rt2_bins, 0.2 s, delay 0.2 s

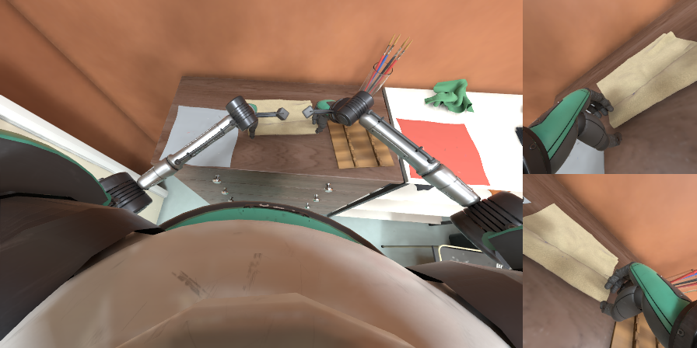R 500 -128 201, 0 0 -100, 98 19 0, 24, tips 15 27 124, 21 66 125, 4 66 125, -12 67 121, -27 69 109. L 455 103 197, -1 0 -100, -98 -18 1, 44, tips 15 -17 125, 21 -76 125, 4 -76 126, -13 -76 121, -28 -78 109. Base. Head 9 66. Camera 72 9 719, 38 6 -92, 15 -99 0

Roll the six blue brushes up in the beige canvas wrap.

0 128 129 126 128 128 128 192 128 128 128 128 128 128 128 128 128 128 128 128 128 128 128 129 128 126 128 128 128 185 128 129 128 128 129 128 128 129 128 128 130 128 128 130 128 128 128 128 128 128
